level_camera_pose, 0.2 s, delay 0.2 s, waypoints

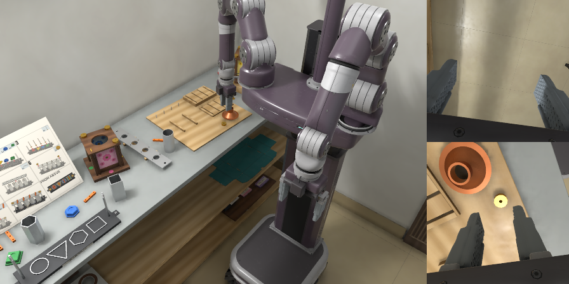R 50 990 1424, 0 100 -1, 49 -1 -87, 37. L 226 775 644, 0 100 0, 75 0 -66, 94. Base. Camera 1108, -1 65 76, 100 1 0
R512747606500600499549499413037 L556694411500600500575500434094 B500500500

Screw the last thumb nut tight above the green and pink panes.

R513760605500600500549500413037 L557694411
